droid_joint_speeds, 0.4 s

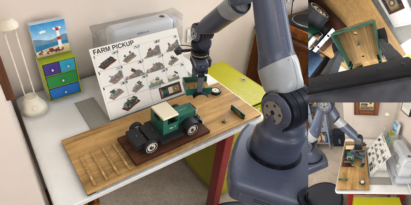R joints 39 37 96 0 46 -68, 386 -266 145, 1 -1 -100, 49 -87 1, 87. Torso joints 534. Camera 149 732 822, 31 -73 -61, -92 -39 0

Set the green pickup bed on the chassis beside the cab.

[-0.39, -0.28, 0.07, -0.01, 0.21, 1.78, 0.31, 0.000]
